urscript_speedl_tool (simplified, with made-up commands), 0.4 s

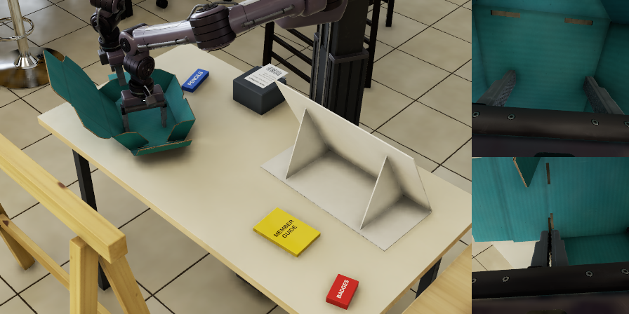R -335 1162 1726, 11 99 3, 31 0 -95, 3. L -257 1225 1587, 0 100 0, -95 0 -31, 95. Base. Camera 1240, 0 65 76, 100 0 0

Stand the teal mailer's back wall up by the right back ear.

right: speedl(in_tool([0.005, 0.000, 0.003, 0.00, 0.00, 0.00]), a=5)
right: rq_move(246)
left: speedl(in_tool([0.001, 0.003, -0.017, -0.02, 0.00, -0.01]), a=5)
left: rq_move(32)
set_base([0.000, 0.000, 0.000])
